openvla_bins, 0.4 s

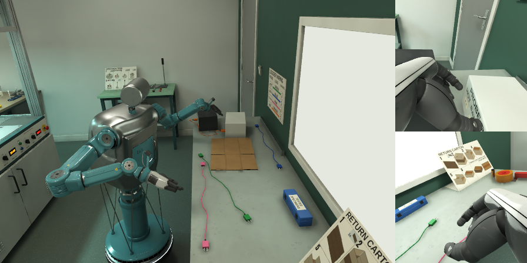R -86 236 1206, 74 33 59, 51 32 -80, 22, tips 15 21 124, 15 73 126, 6 44 74. L 177 -143 2125, 80 53 29, 8 39 -92, 39, tips 15 -9 124, 15 -84 125, 6 -43 75. Base. Camera 867, -5 -92 -39

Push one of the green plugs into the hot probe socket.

128 128 128 128 128 128 57 128 128 128 128 128 128 128 128 128 128 128 128 128 128 128 105 128 128 128 128 128 128 128 128 128 127 91 120
